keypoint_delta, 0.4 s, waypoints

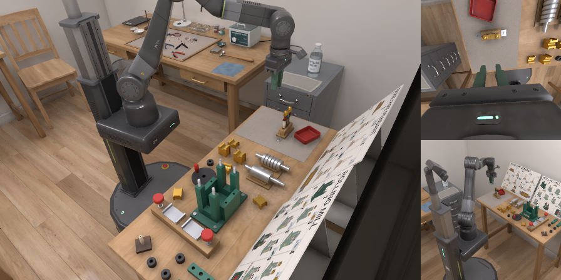R 212 555 965, 0 100 0, -64 0 -77, 22. Base. Camera 753, -5 64 77, 100 7 0

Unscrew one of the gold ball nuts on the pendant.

R507503496503500497496500503 B500500500
